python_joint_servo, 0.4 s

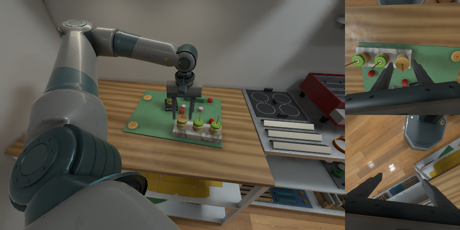R joints 84 47 -57 126 -76 115 -99, 463 -241 238, 0 0 -100, 0 100 0, 128. L joints 112 69 -115 126 -86 82 -78, 463 377 116, 0 0 -100, -73 69 0, 59. Torso joints 669. Base. Head 47 44. Camera 111 61 578, 49 53 -70, 73 -68 0
right.servo_j([1.459, 0.821, -0.993, 2.206, -1.326, 2.012, -1.724])
right.gripper.move(0.128)
left.servo_j([1.957, 1.210, -2.003, 2.202, -1.504, 1.439, -1.369])
left.gripper.move(0.059)
torso.move(0.669)
base.move(0.000, 0.000, 0.000)
head.move(0.820, 0.768)

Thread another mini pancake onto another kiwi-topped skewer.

right.servo_j([1.460, 0.820, -0.993, 2.207, -1.325, 2.012, -1.722])
left.servo_j([2.071, 1.348, -1.920, 2.228, -1.400, 1.618, -1.463])
head.move(0.819, 0.768)
